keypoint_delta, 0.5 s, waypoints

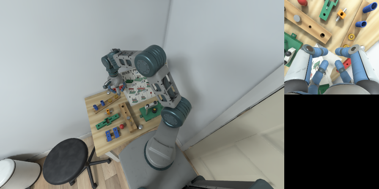R -178 617 519, 1 100 -1, -31 1 95, 34, tips 0 -26 157, 26 0 157, 0 27 158, -26 0 157. Base. Head -28 52. Camera 794, 0 79 62, 100 0 0

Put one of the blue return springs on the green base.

R378530484502500497497499505t500500500i501500500m500500500r499500500 B500500500 E501500
